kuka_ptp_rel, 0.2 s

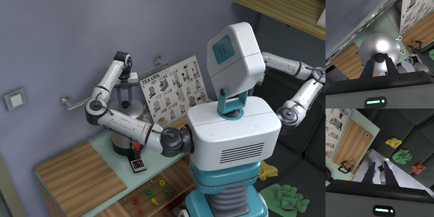R joints 103 58 -82 120 -74 103 -78, 369 -241 289, 0 0 -100, -61 -79 0, 32. L joints 107 57 -93 91 -81 100 -150, 484 339 287, 1 0 -100, -7 -100 0, 36. Torso joints 365. Base. Camera -824 520 1384, 73 -21 -65, -26 -97 1

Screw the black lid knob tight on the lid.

R: PTP_REL {A1 0.04, A2 0.14, A3 0.06, A4 0.16, A5 0.06, A6 0.01, A7 0.03}
L: PTP_REL {A1 0.56, A2 -0.13, A3 0.41, A4 -0.13, A5 0.28, A6 0.77, A7 -1.09}
L: GRIP(46.8)
